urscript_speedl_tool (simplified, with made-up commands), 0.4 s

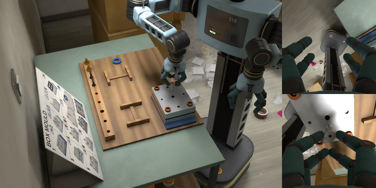R 101 868 1014, -4 98 20, -100 -3 -4, 18, tips 18 -15 130, 19 19 131, -19 6 127, -19 -7 127. L 331 791 782, 0 100 1, -94 0 34, 61, tips 19 39 131, 19 -39 131, -19 -38 131, -19 38 131. Base. Camera 1037, -2 68 73, 100 4 0

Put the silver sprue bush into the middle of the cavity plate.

right: speedl(in_tool([0.009, -0.004, 0.049, 0.00, 0.00, 0.00]), a=5)
right: rq_move(247)
right: set_thumb([0.000, 0.000, 0.000])
right: set_index([0.000, 0.000, 0.000])
right: set_middle([0.000, 0.000, 0.000])
right: set_ring([0.000, 0.000, 0.000])
left: speedl(in_tool([0.000, 0.001, 0.000, 0.00, 0.00, 0.00]), a=5)
left: rq_move(115)
left: set_thumb([0.000, 0.000, 0.000])
left: set_index([0.000, 0.000, 0.000])
left: set_middle([0.000, 0.000, 0.000])
left: set_ring([0.000, 0.000, 0.000])
set_base([0.000, 0.000, 0.000])
